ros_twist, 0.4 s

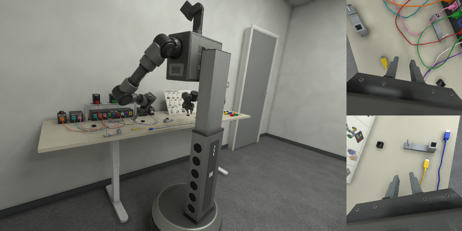R 336 -366 81, 18 -57 -80, -96 -27 -3, 28. L 442 203 79, 42 40 -82, 74 -67 5, 31. Base. Camera -658 915 429, 67 -70 -23, -71 -70 6

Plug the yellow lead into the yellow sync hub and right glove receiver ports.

right_twist: {linear: {x: -0.136, y: -0.117, z: -0.035}, angular: {x: -0.03, y: 0.02, z: -0.53}}
right_gripper: {position: 0.028}
left_twist: {linear: {x: -0.101, y: 0.057, z: -0.050}, angular: {x: -0.03, y: -0.02, z: 0.50}}
left_gripper: {position: 0.031}
cmd_vel: {linear: {x: 0.000, y: 0.000}, angular: {z: 0.000}}
